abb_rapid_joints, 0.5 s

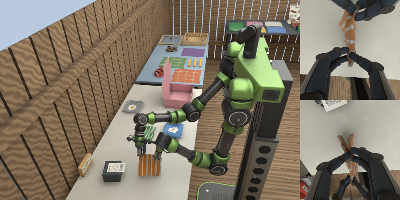R joints -34 42 64 33 -83 128, 588 198 190, -3 0 -100, 0 -100 0, 0, tips 0 -6 141, 12 8 144, -12 8 144. L joints 8 2 124 45 -110 98, 490 200 190, 27 -1 -96, 0 -100 1, 0, tips 0 6 141, 12 -11 145, -12 -10 144. Torso joints 667. Base. Camera 214 1161 1299, 24 -79 -56, -97 -24 -7
T_ROB_R: MoveAbsJ [-34.1,42.1,63.8,33.3,-83.2,127.7], vmax, fine, tool0;
T_ROB_R: g_MoveTo 0.0;
T_ROB_R: Set_thumb [0.0,-5.7,141.4];
T_ROB_R: Set_index [11.5,8.2,144.1];
T_ROB_R: Set_middle [-11.5,7.5,144.4];
T_ROB_L: MoveAbsJ [8.2,2.0,123.9,45.4,-109.8,98.2], vmax, fine, tool0;
T_ROB_L: g_MoveTo 0.0;
T_ROB_L: Set_thumb [0.0,6.1,141.1];
T_ROB_L: Set_index [11.5,-10.5,145.2];
T_ROB_L: Set_middle [-11.5,-9.7,143.9];
Set_torso [667.4];
Set_base [0.0,0.0,0.0];

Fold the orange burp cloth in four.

T_ROB_R: MoveAbsJ [-34.4,42.8,63.4,33.2,-83.3,128.0], vmax, fine, tool0;
T_ROB_R: Set_thumb [0.0,9.1,133.6];
T_ROB_R: Set_index [11.5,-4.8,138.1];
T_ROB_R: Set_middle [-11.5,-6.1,138.5];
T_ROB_L: MoveAbsJ [8.8,2.2,124.4,45.8,-110.3,98.0], vmax, fine, tool0;
T_ROB_L: g_MoveTo 0.2;
T_ROB_L: Set_thumb [0.0,-8.8,133.1];
T_ROB_L: Set_index [11.5,5.0,138.1];
T_ROB_L: Set_middle [-11.5,2.5,138.7];
Set_base [-0.1,0.0,0.0];
